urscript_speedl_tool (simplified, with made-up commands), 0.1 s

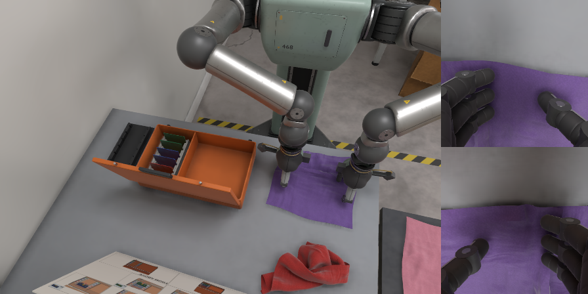R 138 869 467, 2 100 2, 29 -2 96, 56, tips 0 -37 145, 23 36 147, 0 36 147, -23 37 147. L 315 877 410, 0 100 2, -29 2 -96, 46, tips 0 34 145, 23 -29 146, 0 -29 147, -23 -29 146. Base. Camera 896, -7 83 55, 100 9 0

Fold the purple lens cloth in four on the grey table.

right: speedl(in_tool([0.000, 0.003, -0.022, 0.00, 0.00, 0.00]), a=5)
right: rq_move(142)
right: set_thumb([0.000, 0.000, 0.000])
right: set_index([0.000, 0.000, 0.000])
right: set_middle([0.000, 0.000, 0.000])
right: set_ring([0.000, 0.000, 0.000])
left: speedl(in_tool([0.000, 0.000, 0.000, 0.00, 0.00, 0.00]), a=5)
left: rq_move(181)
left: set_thumb([0.000, 0.054, 0.003])
left: set_index([0.000, 0.032, 0.000])
left: set_middle([0.000, 0.032, 0.000])
left: set_ring([0.000, 0.032, 0.000])
set_base([0.000, 0.000, 0.00])
